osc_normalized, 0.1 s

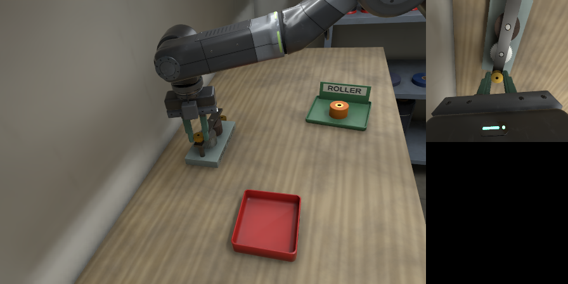R 764 95 88, 0 0 -100, -94 -33 0, 26. Base. Camera 461 625 526, 36 -71 -61, -93 -35 -14

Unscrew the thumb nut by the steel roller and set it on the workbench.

[0.000, 0.000, 0.000, 0.000, 0.000, 0.330, 1.00, 0.000, 0.000, 0.000]
